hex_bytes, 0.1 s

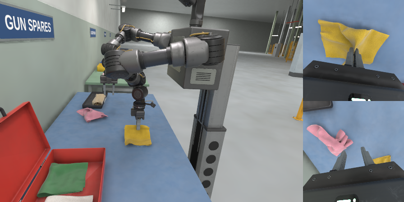R -264 374 1225, 0 100 0, 98 0 21, 45. L -41 492 975, 0 100 0, 19 0 -98, 4. Base. Camera 1351, 2 32 95, 100 -7 0

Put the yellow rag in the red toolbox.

8008008008008008009707DB813758800800800F17800800800
